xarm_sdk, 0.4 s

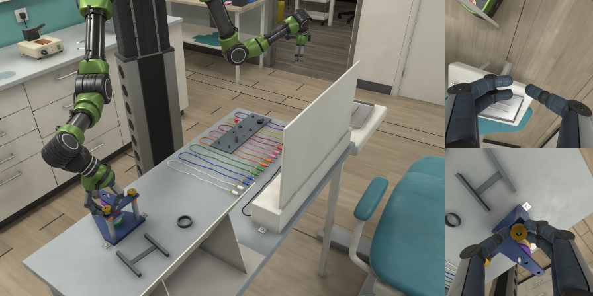R 613 -470 136, 1 0 -100, -30 -95 0, 22, tips 0 -22 146, 12 18 146, -12 17 146. L 163 708 181, 0 0 -100, -60 80 0, 17, tips 0 18 130, 12 -17 131, -12 -16 130. Base. Camera 1532 -634 909, -71 44 -55, 55 84 -3
right.set_servo_cartesian([613.2, -470.3, 135.8, -179.9, -0.3, -17.3])
right.set_gripper_position(147)
right.move_thumb(0.0, -21.7, 145.5)
right.move_index(11.5, 17.5, 146.4)
right.move_middle(-11.5, 16.9, 146.4)
left.set_servo_cartesian([163.3, 708.3, 181.4, -179.7, 0.0, -143.3])
left.set_gripper_position(116)
left.move_thumb(0.0, 17.8, 129.7)
left.move_index(11.5, -17.1, 131.3)
left.move_middle(-11.5, -15.9, 130.2)
base.move(0.0, 0.0, 0.0)

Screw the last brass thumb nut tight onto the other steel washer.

right.set_servo_cartesian([612.1, -469.5, 136.6, -179.9, 0.2, -68.2])
right.set_gripper_position(15)
right.move_thumb(0.0, 7.1, 130.8)
right.move_index(11.5, -5.4, 136.4)
right.move_middle(-11.5, -5.7, 136.5)
left.set_servo_cartesian([162.5, 708.6, 181.2, -179.7, 0.0, -143.3])
left.set_gripper_position(115)
left.move_thumb(0.0, 17.3, 129.7)
left.move_index(11.5, -17.6, 131.2)
left.move_middle(-11.5, -16.0, 130.2)
base.move(0.1, 0.0, 0.0)
